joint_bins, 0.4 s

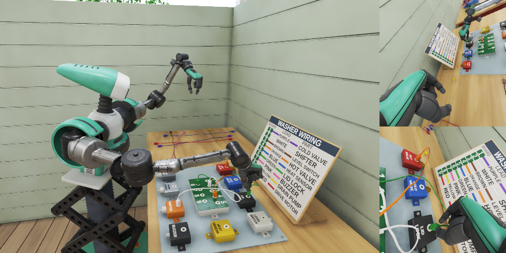R joints 95 25 -78 50 101 -59 -49, 714 -114 85, 19 -3 -98, 42 91 5, 2, tips 15 34 124, 16 59 126, 6 44 74, -10 40 66, -21 39 59. L joints 108 74 -43 92 103 -108 -6, 421 386 379, 0 0 -100, -85 52 0, 15, tips 15 -26 124, 16 -68 126, 6 -44 74, -10 -40 66, -21 -39 60. Torso joints 205. Base. Camera 593 -904 594, -14 94 -32, 99 15 0

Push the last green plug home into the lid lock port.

124 130 131 130 131 131 124 1 128 132 127 129 122 126 128 128 127 128 128 127 128 128 127 128 128 128 128 128 128 128 41 128 128 128 128 128 128 128 128 128 128 128 128 128 128 128 128 128 128 128
